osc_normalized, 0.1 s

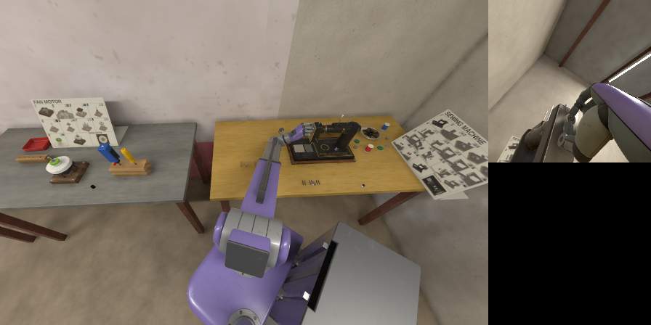R 99 -719 999, -77 -64 -5, -16 12 98, 0, tips 18 34 104, 19 61 104, 7 33 70, -8 29 64, -16 32 56. Base. Head -55 53. Camera -3 108 1669, 34 -49 -80, -82 -57 0

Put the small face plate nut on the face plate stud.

[-0.001, -0.001, -0.004, -0.230, -0.180, 0.002, 0.99, 0.000, 0.000, 0.000, 0.000, 0.000, 0.000, 0.000, 0.000, 0.000, 0.000, 0.000, 0.000, 0.000, 0.000, 0.000, 0.000, 0.000, 0.000, 0.000, 0.000]
